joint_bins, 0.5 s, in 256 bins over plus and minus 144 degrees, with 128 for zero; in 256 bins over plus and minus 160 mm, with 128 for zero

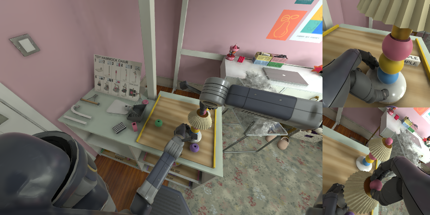R joints 22 99 -93 102 62 -88 97, 488 -44 258, 1 1 -100, 96 -27 0, 18, tips 10 32 123, 24 61 124, 7 69 125, -10 40 60, -21 40 54. L joints 65 -23 -80 92 -32 -31 63, 476 -28 43, 38 -56 -73, -87 -49 -8, 58, tips 18 -11 124, 23 -83 125, 8 -84 125, -10 -40 64, -22 -40 58. Torso joints 578. Base. Camera 92 38 679, 63 20 -75, 31 -95 1

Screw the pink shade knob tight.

125 128 128 126 129 123 134 0 130 129 127 128 127 128 128 126 127 128 128 127 128 128 126 128 128 128 128 128 128 128 149 128 128 128 128 128 128 128 128 128 128 128 128 128 128 128 128 128 128 128
